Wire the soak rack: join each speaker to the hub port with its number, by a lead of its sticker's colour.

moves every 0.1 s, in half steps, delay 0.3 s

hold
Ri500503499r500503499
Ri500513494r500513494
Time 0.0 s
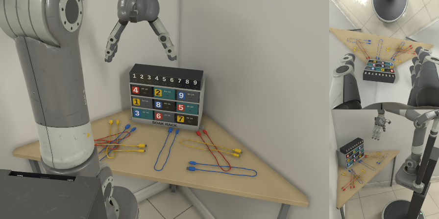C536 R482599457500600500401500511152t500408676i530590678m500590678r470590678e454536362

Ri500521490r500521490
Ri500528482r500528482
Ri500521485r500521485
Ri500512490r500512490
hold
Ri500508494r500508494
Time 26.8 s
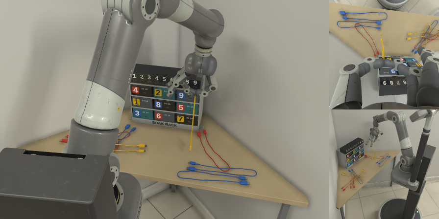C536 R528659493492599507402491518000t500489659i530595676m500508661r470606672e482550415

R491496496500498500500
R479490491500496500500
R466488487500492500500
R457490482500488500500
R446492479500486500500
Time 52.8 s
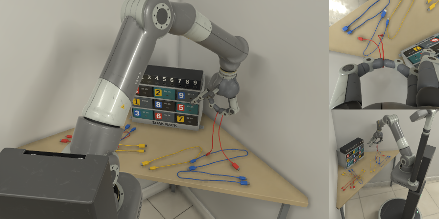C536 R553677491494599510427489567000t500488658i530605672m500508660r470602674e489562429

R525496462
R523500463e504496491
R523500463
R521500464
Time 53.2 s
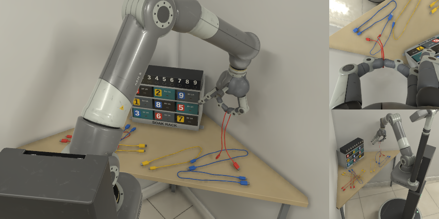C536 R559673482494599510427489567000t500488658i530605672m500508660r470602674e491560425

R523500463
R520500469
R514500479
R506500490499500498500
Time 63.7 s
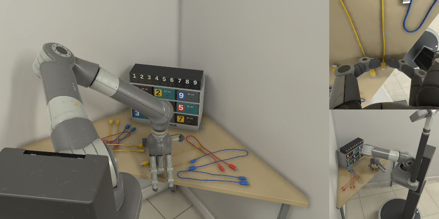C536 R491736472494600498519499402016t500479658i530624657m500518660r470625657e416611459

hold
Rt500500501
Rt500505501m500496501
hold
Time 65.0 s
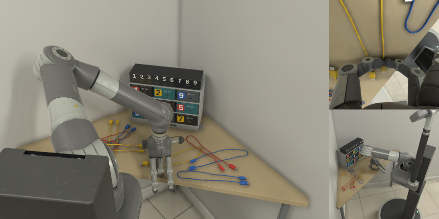C536 R491737472495600498519499402000t500487658i530624657m500509660r470625657e416612459

Rt500503499r500493506
R500498500i500492506r500492506
R500492500t500503499i500492506m500495498r500492506
R500484500i500492506r500492506
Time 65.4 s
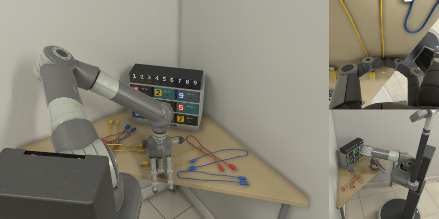C536 R491737472495600498519499402000t500487657i530622659m500508659r470623659e415612459

R499474498t500501500i500492505m500497499r500492505
R499468498i500496503r500495503
R500466500t500502499i500499501r500498501
R501474502
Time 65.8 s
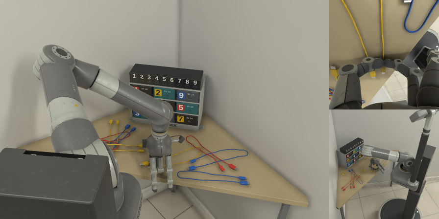C536 R491735472495600498519499402000t500487658i530612667m500508660r470612667e415609458

R500488500i500502498
Ri500504497r500501499
hold
Ri500499500r500501499
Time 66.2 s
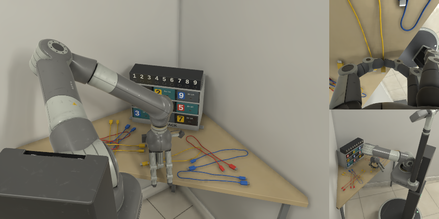C536 R491729472495600498519499402000t500487658i530610669m500508660r470609669e415605456

R501496502497496499500t500504498i500499500m500493496r500502499
R504486503495488498500t500508496i500497502m500488493r500499501
R506480506490476498500t500509495i500494504m500485491r500495503
R508480507486462496500t500510494i500492505m500485490r500492505
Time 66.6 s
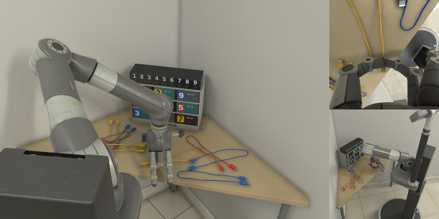C536 R491729472495600498519499402000t500487658i530611667m500508660r470609668e415605456

R511482508483448493500t500510494m500484490r500492504
R513484511479436491500t500511494i500494503m500483489r500493504
R514486513479428486500t500511493m500482488r500496502e472510490
R515488515483426484500t500512493i500498501m500481488r500500501e462510484
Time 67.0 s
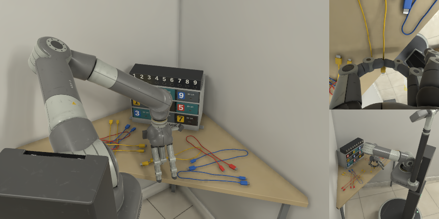C536 R493725473499599489541490409000t500488658i530605671m500507660r470605671e414603455

R515490515488424486500i500501499m500480487r500503499e465500480
R516492512491422487500t500513492i500503498m500480486r500504498
R517492511494422489500i500504498m500479485r500503498
R516492514498420492500t500514491m500478485r500503498
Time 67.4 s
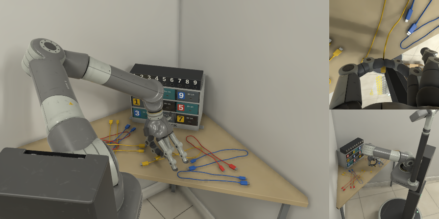C536 R496722476518596480580474446000t500488658i530601673m500507661r470601674e408604452

R516492514500420496500m500478484
R516494514499422498500
R518496513498428501500t500515490m500476483
R516496512499438503500
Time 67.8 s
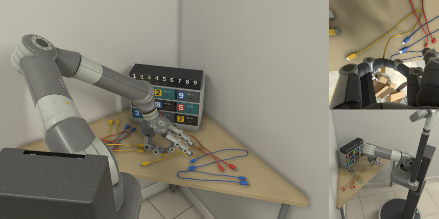C536 R500720479533594492594467502000t500488658i530605671m500507661r470605672e409593448

R513496511499444503500t500516490i500499501m500475482r500499500
R512496510498448501500
R512498510498452501500t500517488i500498501m500474480r500498501e610448482
R509498509499454503500e613458478
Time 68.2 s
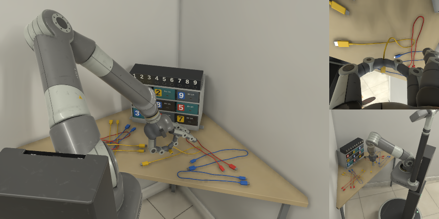C536 R503719482533594507583467545000t500488658i530605671m500507661r470605671e425579447

R510498510497454504500t500518488m500472479r500498501e614464476
R513498511496452505500t500518487i500498501m500472478e608474474
R515498515495448503500e600484474
R513498516495444503500t500519486i500498501m500470476r500498501e589490475
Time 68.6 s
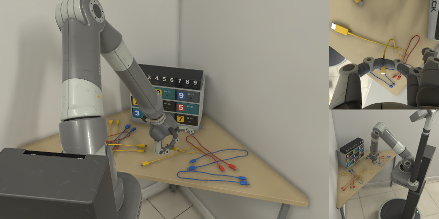C536 R506719485527595518557469576000t500489658i530603672m500507661r470604672e455566442

R515500519493434504500e578498481
R519502524492424502500
R521504527488422499500t500520485i500498501m500469474r500498501
R522506529487422498500
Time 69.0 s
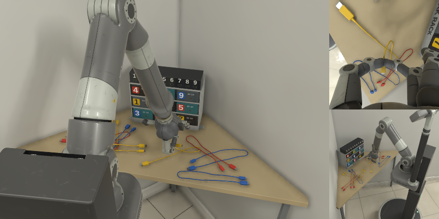C536 R508719488517596523521474594000t500489658i530602673m500507661r470602673e473564438

R522508533488422495500t500521484i500497501m500468473r500498501
R525512539487424493500
R526516545488426490500t500522484i500498501m500467472r500498501
R525520550492426489500e520542530
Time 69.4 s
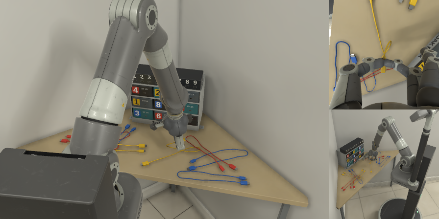C536 R513720495505598521463483591000t500489658i530600674m500507661r470600674e484568438

R527522556494430489500t500522483i500498501m500465471r500497501e520546530
R528522560496436488500
R526520561497448490500t500523482i500498501m500464469r500497501
R521516557501464493500
